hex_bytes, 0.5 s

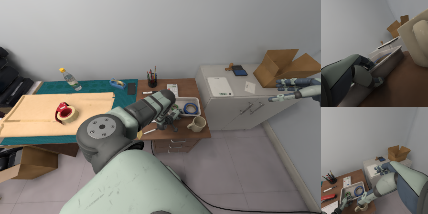R 341 257 222, -58 66 48, 69 9 72, 81, tips 13 -10 103, 18 89 104, 3 90 105, -11 90 102. L 156 771 419, 60 76 26, -35 54 -76, 23, tips 13 -22 105, 17 -57 105, 4 -58 105, -10 -58 102. Camera 797, 0 84 54, 100 0 0

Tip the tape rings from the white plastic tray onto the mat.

80080080080080080000080080080080080080080080080080080080082A7F78337D161762BB42800800800800800800800800800800800800
